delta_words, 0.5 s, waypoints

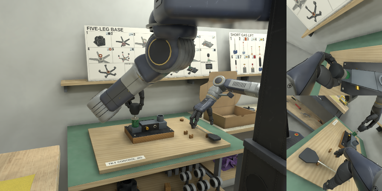R 313 376 971, 1 100 0, -93 0 -36, 96, tips 17 -11 123, 23 104 125, 6 101 125, -10 41 66, -21 40 59. L -40 268 932, 0 100 0, 83 0 -56, 47, tips 15 -15 125, 24 -77 125, 6 -78 125, -10 -43 56, -22 -42 51. Base. Camera 448, 0 22 97, 100 -1 0

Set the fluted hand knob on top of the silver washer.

R down 1 close 20t499513501i501488501m500490500r500500500l500500500 L right 1 down 6 near 1 close 14t501486498i498507499m500507498r500500500l500500500 B500500500
